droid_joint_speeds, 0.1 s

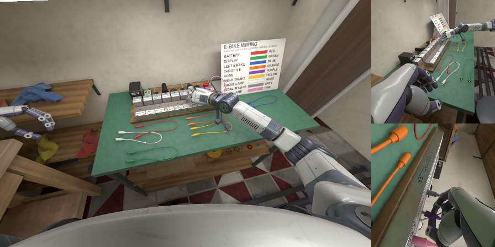R joints 45 38 -55 95 55 -21 -66, 679 -87 81, 90 9 -44, -4 99 12, 1, tips 18 34 106, 19 56 108, 6 46 62, -11 43 55, -23 42 51. L joints 78 95 -81 83 146 -83 -49, 390 479 183, -25 -49 -84, -75 64 -15, 24, tips 15 -28 124, 21 -66 125, 4 -66 125, -12 -67 122, -27 -69 109. Torso joints 674. Base. Camera 125 -4 538, 61 -3 -79, -5 -100 0

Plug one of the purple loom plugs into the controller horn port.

[-0.01, 0.00, -0.02, -0.03, 0.01, 0.04, -0.02, 1.00, 0.000, 0.000, 0.000, 0.000, 0.000, 0.000, 0.000, 0.000, 0.000, 0.000, 0.000, 0.000, 0.000, 0.000, 0.000, 0.00, -0.01, 0.00, -0.01, 0.00, 0.00, 0.00, 0.76, 0.000, 0.000, 0.000, 0.000, 0.000, 0.000, 0.000, 0.000, 0.000, 0.000, 0.000, 0.000, 0.000, 0.000, 0.000, 0.000, 0.000, 0.000, 0.00]
